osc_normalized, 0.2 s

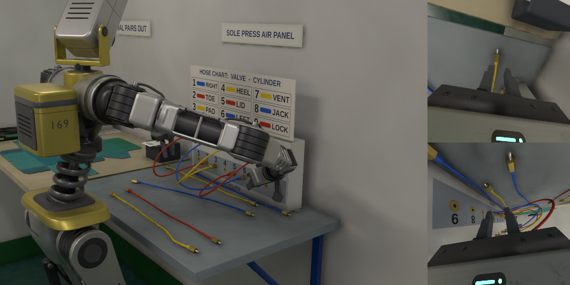R 525 -169 90, 19 78 -60, -98 18 -8, 26. L 560 369 71, 17 0 -99, 99 -4 17, 24. Base. Camera -528 -1244 617, 61 75 -25, 77 -63 1

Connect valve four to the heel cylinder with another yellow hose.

[0.074, 0.050, -0.155, 0.062, 0.070, -0.060, 0.53, 0.010, 0.033, -0.046, -0.020, 0.165, 0.119, 0.57, 0.000, 0.000, 0.000]
